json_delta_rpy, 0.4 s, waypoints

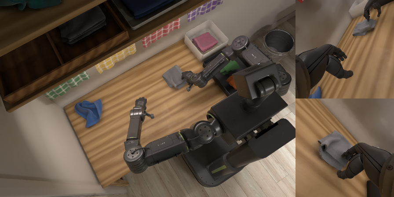R 469 -3 844, 7 0 -100, 100 5 7, 45, tips 10 9 103, 20 66 109, 3 68 105, -10 67 103, -24 69 92. L 431 332 931, 6 -4 -100, -82 57 -7, 42, tips 12 -12 104, 18 -67 105, 3 -67 105, -10 -67 102, -23 -69 92. Base. Camera -59 452 2288, 36 -11 -93, -52 -85 -10

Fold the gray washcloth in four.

{"right": {"position": {"x": 27.5, "y": -3.0, "z": -0.1}, "rotation": {"roll": -0.1, "pitch": 2.1, "yaw": -1.8}, "thumb": {"thumb_x": 2.1, "thumb_y": 1.1, "thumb_z": 1.0}, "index": {"index_x": -2.2, "index_y": 1.3, "index_z": -3.3}, "middle": {"middle_x": -0.4, "middle_y": 0.2, "middle_z": 0.3}, "ring": {"ring_x": -0.1, "ring_y": 1.3, "ring_z": -0.3}, "little": {"little_x": 0.4, "little_y": 0.9, "little_z": -0.4}}, "left": {"position": {"x": 0.1, "y": 0.1, "z": -0.1}, "thumb": {"thumb_x": 0.1, "thumb_y": 0.3, "thumb_z": 0.0}, "index": {"index_x": 0.0, "index_y": -0.1, "index_z": 0.2}, "middle": {"middle_x": 0.0, "middle_y": -0.1, "middle_z": 0.0}, "ring": {"ring_x": 0.0, "ring_y": -0.5, "ring_z": 0.0}, "little": {"little_x": -0.2, "little_y": 0.0, "little_z": -0.2}}}
